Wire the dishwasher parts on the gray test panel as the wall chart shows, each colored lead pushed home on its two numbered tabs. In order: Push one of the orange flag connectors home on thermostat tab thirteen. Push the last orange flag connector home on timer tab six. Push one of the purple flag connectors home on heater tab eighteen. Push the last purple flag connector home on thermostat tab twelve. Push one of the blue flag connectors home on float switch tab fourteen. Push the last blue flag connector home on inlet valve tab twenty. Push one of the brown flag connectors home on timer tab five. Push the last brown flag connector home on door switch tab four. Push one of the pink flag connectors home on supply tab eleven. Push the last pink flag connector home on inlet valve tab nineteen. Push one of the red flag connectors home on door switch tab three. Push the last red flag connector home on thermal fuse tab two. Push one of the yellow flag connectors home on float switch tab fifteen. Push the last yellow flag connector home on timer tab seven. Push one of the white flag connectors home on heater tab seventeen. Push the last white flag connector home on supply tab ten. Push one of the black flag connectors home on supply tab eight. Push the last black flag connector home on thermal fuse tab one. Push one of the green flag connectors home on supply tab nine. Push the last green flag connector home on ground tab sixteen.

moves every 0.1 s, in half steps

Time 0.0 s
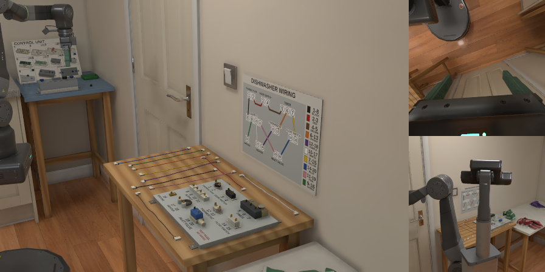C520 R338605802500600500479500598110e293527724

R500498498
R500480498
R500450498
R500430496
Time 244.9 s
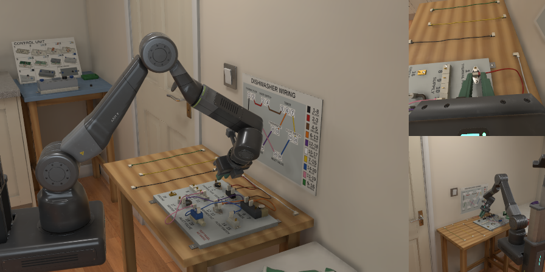C520 R511666616468572562589500546017e467555579

hold
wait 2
R500506500500498500500
R500512500
R498514500502498500500
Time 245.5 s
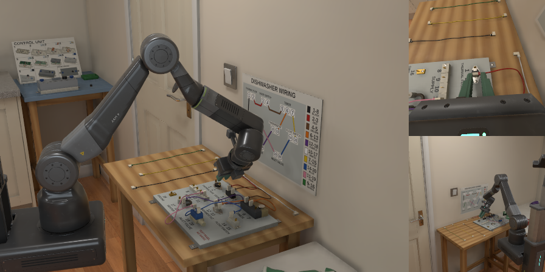C520 R512667616467572561588500547017e468556579

R498512500
R498512498500500500500
R498512498
hold
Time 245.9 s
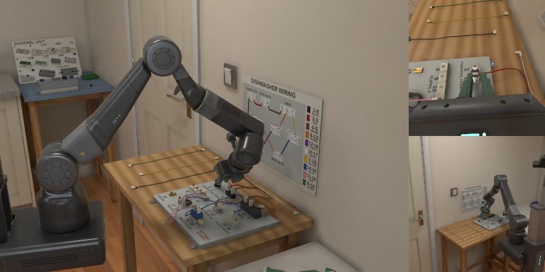C520 R512670616467571562588500547017e469557579

hold
hold
R500502500
R500500500498500498510
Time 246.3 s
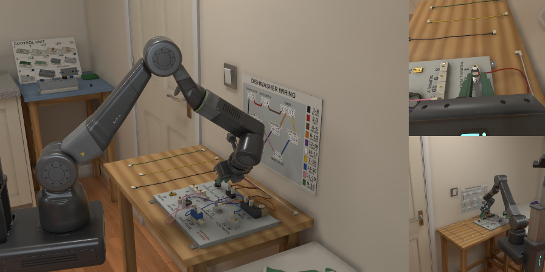C520 R512670616466571562588500548017e469558579

R500500500498500498509
hold
hold
hold
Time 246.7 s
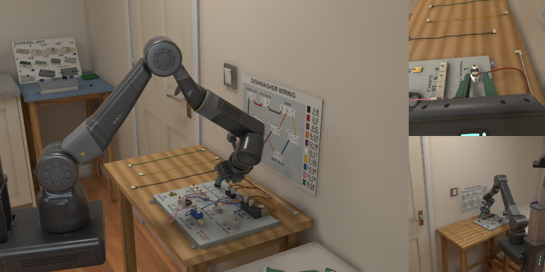C520 R512670616467571562588500548026e469558580

hold
R496496500498500498500
R496492500483500491500
R496488502466500483500
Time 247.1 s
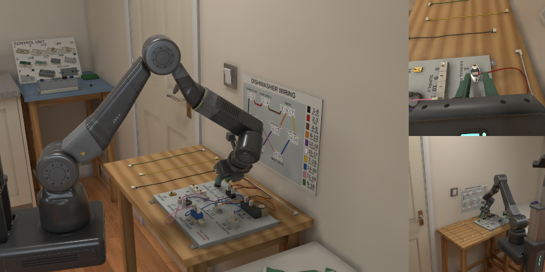C520 R512670616469575558588500548026e467555581

R496484504456500476500
R498486502452500474500
R503492506445500471500
R511498509443500469500
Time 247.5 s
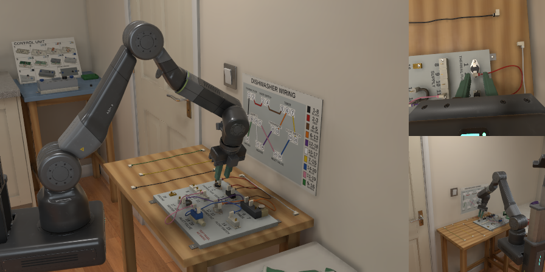C520 R512667616485595527588501547026e454547590

R511500511454500474500
R509502509466500481500
R504506504481500488500
R500510500
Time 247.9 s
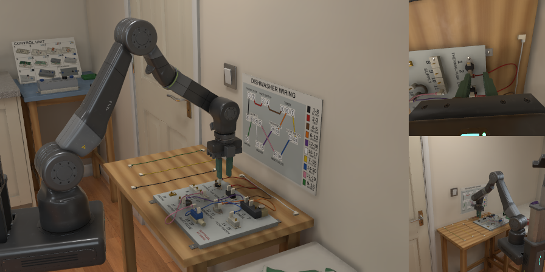C520 R514668619499600501588500547026e449546598

R500512498
R500514498
R500518498
R498520498
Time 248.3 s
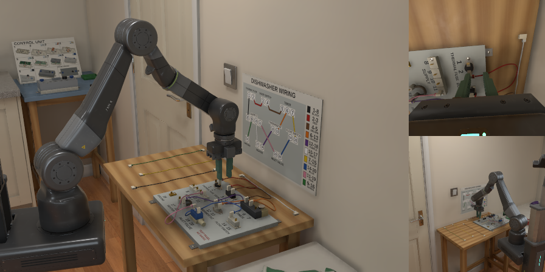C520 R514669619500600500588500547026e450547599

R498520498
R500516498500500500500
hold
hold
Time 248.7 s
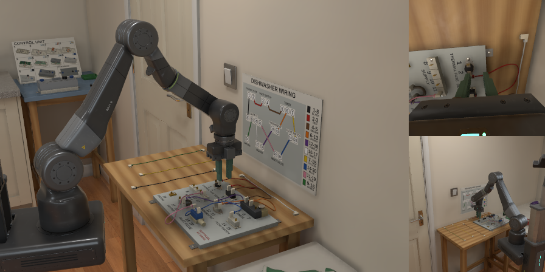C520 R514670619500600500588500547026e450548599

R498492498
R490472501504500500500
R457464514512500505500
R420470529523500510500
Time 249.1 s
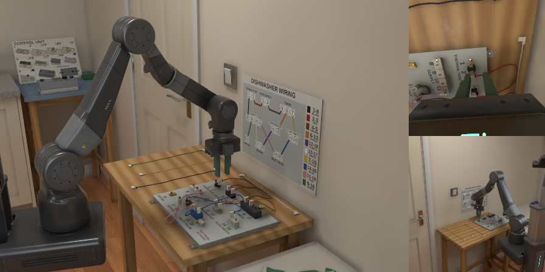C520 R510666620498600504588500547026e446544597

R393484540531500515500
R379492545536500519500
R374496547536500521500
R374498549536500521500
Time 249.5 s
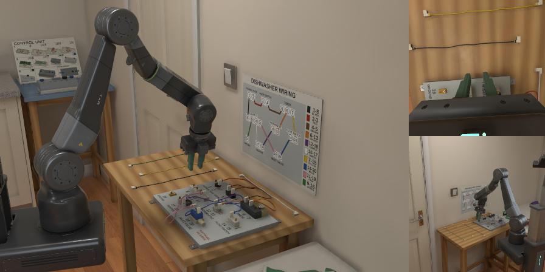C520 R486664629486595528588500547026e436538593

R374502549538500521500
R374508549538500521500
R376516547538500521500
R382522547536500521500
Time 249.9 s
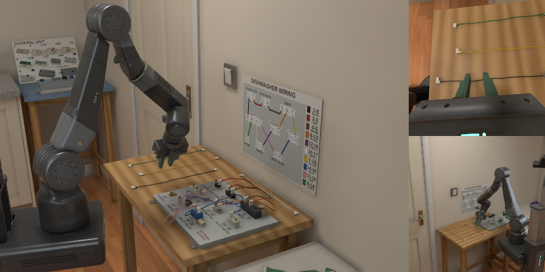C520 R459666640473581552588500547026e432536593

R397528543530500517500
R421534537523498512500
R452536526515498507500
R477532516506500503500
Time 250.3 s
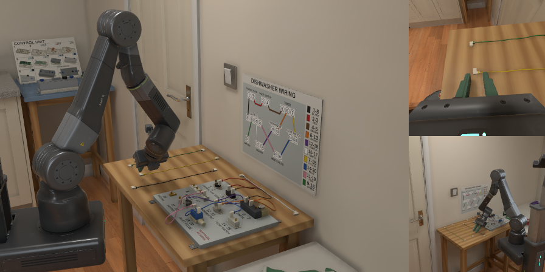C520 R442673648466569564588500547026e439541600

R493520509
hold
hold
hold
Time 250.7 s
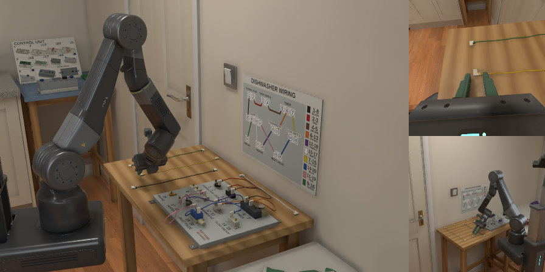C520 R441676649466568564588500547026e441543602

R494506505
R491512511
R491512513
R493510511
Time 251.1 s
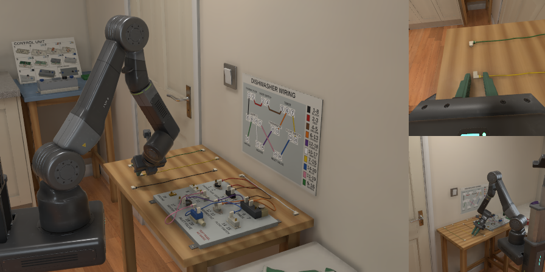C520 R439678652466568564588500547026e442545605

R495508507
R496504504
hold
hold
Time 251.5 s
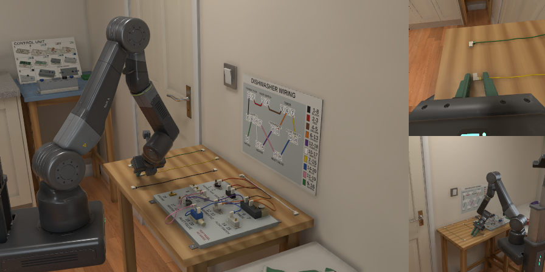C520 R439679653466568564588500547026e442546606

R500500498502500502474
hold
R500498498500500500500
R498498498
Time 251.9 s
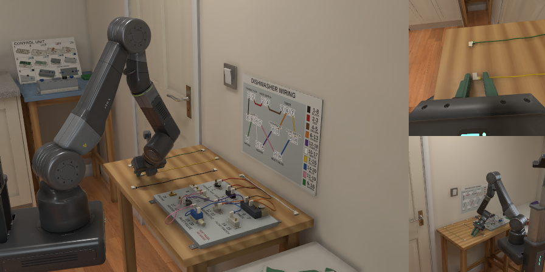C520 R439679653465568565588500547026e443546606

hold
hold
hold
hold
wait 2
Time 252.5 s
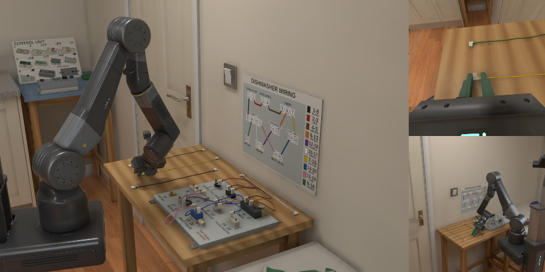C520 R439679653465568565588500547017e443546606

R502476500
R508452503500498500500
R516436505494490497500
R525430508489478493500
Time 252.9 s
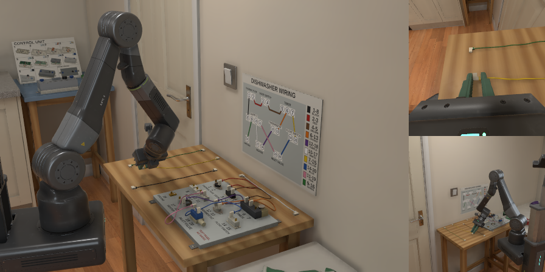C520 R441670653464569562587500550017e435540601

R533428511483462487500
R541428512478450480500
R545430514476444476500
R547430512477442472500
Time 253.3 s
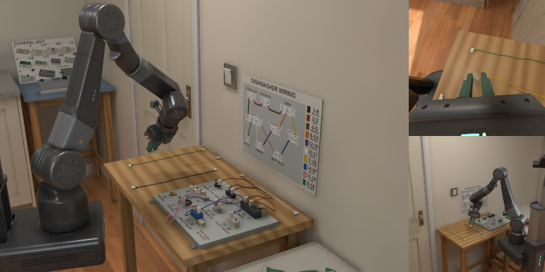C520 R450655656457582537565500576017e425535599

R547430512481442470500
R545430512483442467500
R545430512487440467500
R545430512491440467500
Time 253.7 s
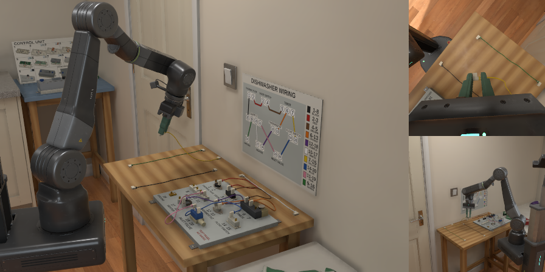C520 R460639659468594509526500597017e420535601

R545430512495442464500
R545430512499442464500
R545430510505440465500
R547430510507440465500
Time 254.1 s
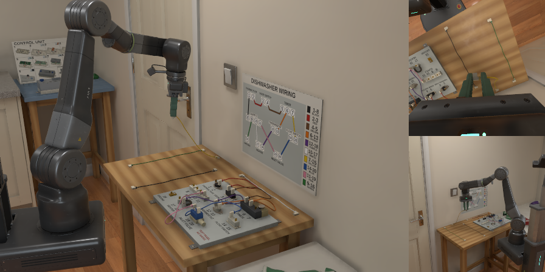C520 R470624662493600499481499598017e415533599

R547430508511442467500
R547432506515442469500
R548436500518442472500
R547444490518442474500
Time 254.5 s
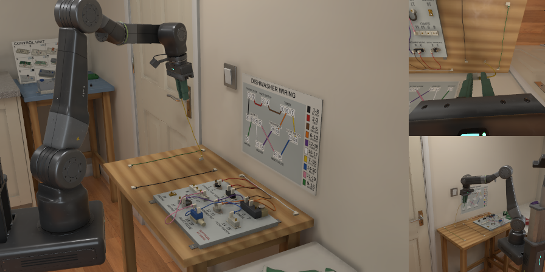C520 R481610664514598511441499580017e411530592

R543456482518444480500
R540464474517446484500
R539472468515450489500
R537478465513454491500
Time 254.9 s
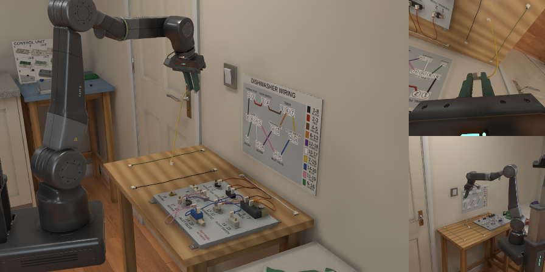C520 R490602659517594530413500550017e409528584

R534482459512454495500
R534488453512454497500
R535494447510454497500
R535496441508452497500
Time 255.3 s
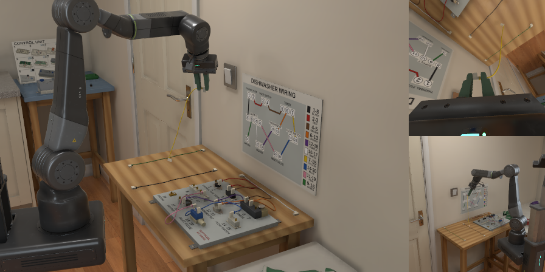C520 R497599651509590542402499522017e413528581

R536500435508450499500
R538502432508448499500
R538502432506450501500
R535500437506452501500
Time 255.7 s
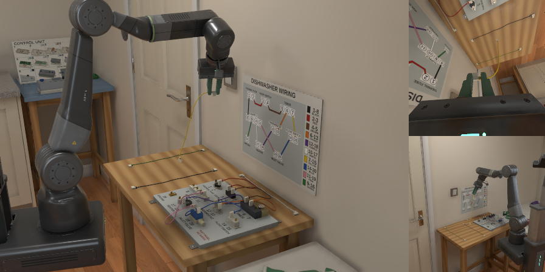C520 R506599637493588548401500484017e424531580

R529500447506460501500
R521500460504470502500
R508500477502484500500
R501500492500494500500
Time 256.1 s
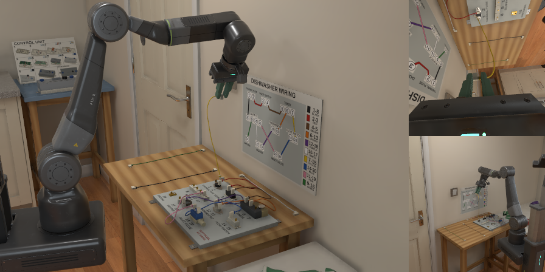C520 R512600626478586547409500458017e433534580

hold
hold
hold
hold
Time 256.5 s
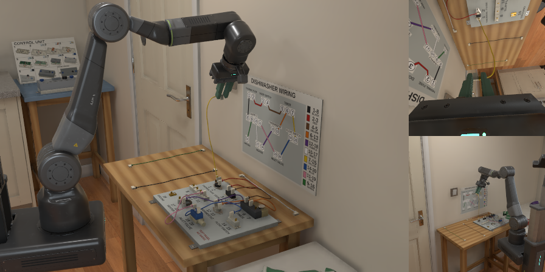C520 R512600626478586547409500458017e434534580

R496498500
hold
hold
hold
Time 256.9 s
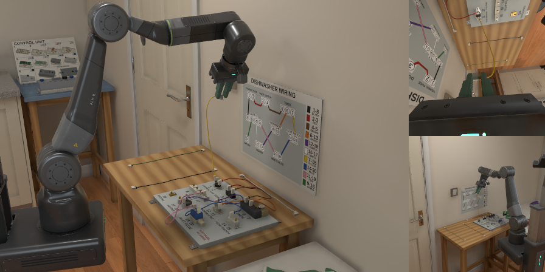C520 R512600626478586547409500458017e434534580

hold
hold
hold
hold
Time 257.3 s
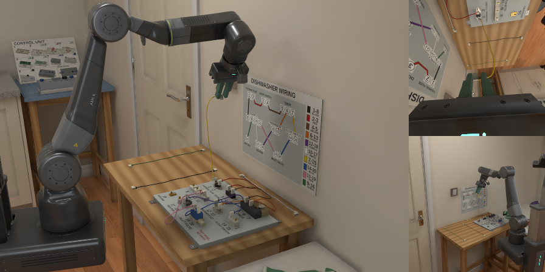C520 R512600626478586547409500458017e434534580

hold
hold
hold
hold
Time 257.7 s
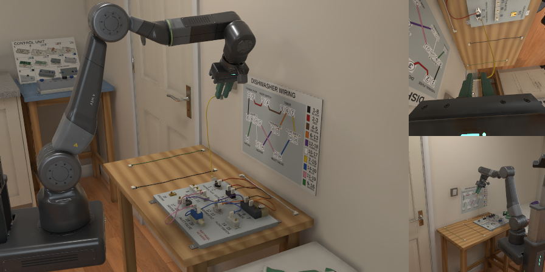C520 R512600626478586547409500458017e434534580

hold
R498522498
R497546490
R500556460502500500500
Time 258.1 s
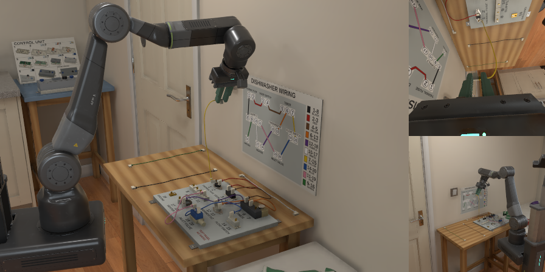C520 R512603626478586547409499458017e435534580

R501554424
R501556398504500502500
R502558387504498502500
R504562383504498502500
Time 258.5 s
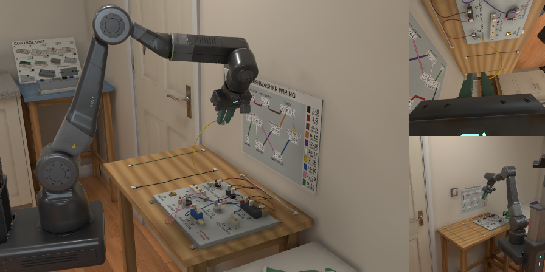C520 R512616609477584549409500458017e438535574

R502564385504498504500
R502568387508496505500
R506572391510496505500
R521576400510498505500
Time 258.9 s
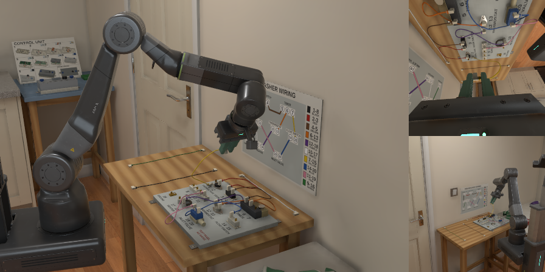C520 R514632581473580554411500455017e449540564

R541580414508498505500
R565582442508496505500
R584580468508496503500
R575576487506498501500
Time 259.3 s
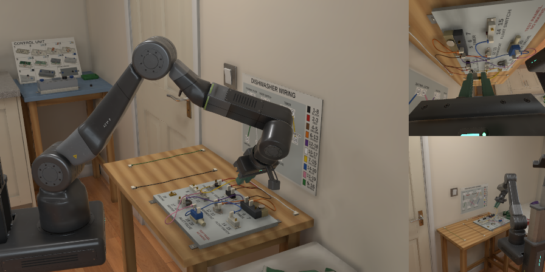C520 R528650567468574559412500453017e470557556

R554570495
R528556500502502500500
R508540503
R498520504
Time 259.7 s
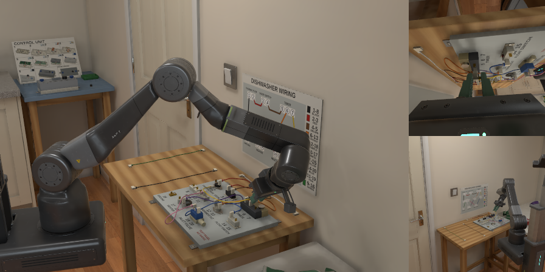C520 R536663566468573561412500453017e479569554

hold
R498500502
hold
hold
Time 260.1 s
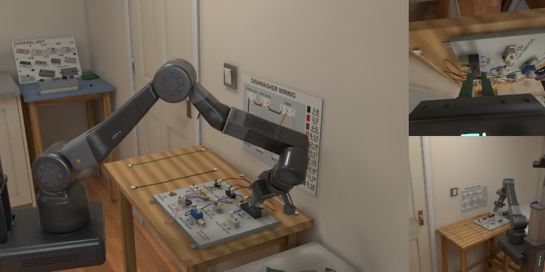C520 R535664566468573561412500453017e480569554

hold
hold
R498496502
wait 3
R495476507
